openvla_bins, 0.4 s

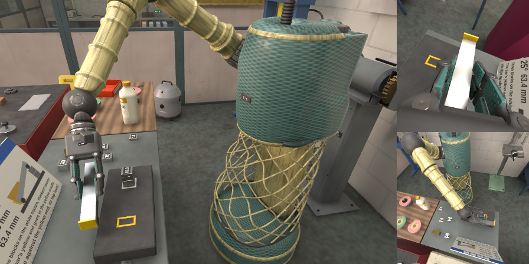R -279 150 611, 18 97 -17, -96 14 -25, 34. Camera 598, 2 -85 -53

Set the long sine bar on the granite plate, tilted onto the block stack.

177 118 153 160 139 143 0
